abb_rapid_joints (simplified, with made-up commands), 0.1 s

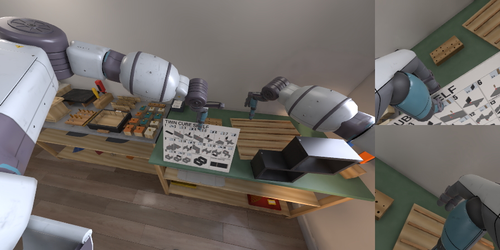R joints 80 48 -75 88 51 -61 44, 830 -274 249, 1 -1 -100, 100 1 1, 106, tips 21 -5 153, 30 121 155, 6 121 154. L joints 113 34 -115 115 -115 66 -94, 610 27 270, -20 2 -98, -98 5 20, 0, tips 20 -51 152, 29 -68 154, 4 -68 154. Torso joints 555. Base. Camera 127 14 758, 70 12 -71, 17 -99 0
T_ROB_R: MoveAbsJ [80.0,47.9,-74.5,88.3,51.0,-61.3,44.5], v10, fine, tool0;
T_ROB_R: g_MoveTo 106.1;
T_ROB_R: Set_thumb [21.3,-5.3,153.2];
T_ROB_R: Set_index [29.8,121.1,154.7];
T_ROB_R: Set_middle [5.6,121.2,154.3];
T_ROB_L: MoveAbsJ [112.6,33.6,-114.8,115.1,-115.2,65.8,-93.7], v10, fine, tool0;
T_ROB_L: g_MoveTo 0.0;
T_ROB_L: Set_thumb [20.3,-50.9,152.1];
T_ROB_L: Set_index [28.9,-68.1,153.8];
T_ROB_L: Set_middle [4.3,-67.8,154.2];
Set_torso [555.0];
Set_base [0.0,0.0,0.0];

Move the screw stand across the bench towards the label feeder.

T_ROB_R: MoveAbsJ [80.0,47.9,-74.5,88.3,51.1,-61.3,44.4], v80, fine, tool0;
T_ROB_R: g_MoveTo 106.3;
T_ROB_R: Set_index [29.7,121.2,154.7];
T_ROB_R: Set_middle [5.7,121.4,154.3];
T_ROB_L: MoveAbsJ [112.0,33.1,-115.1,112.6,-115.3,64.7,-95.1], v150, fine, tool0;
T_ROB_L: Set_thumb [21.8,-81.8,137.2];
T_ROB_L: Set_index [28.9,-50.9,146.5];
T_ROB_L: Set_middle [5.9,-58.1,149.9];
Set_base [-0.2,-0.2,0.0];
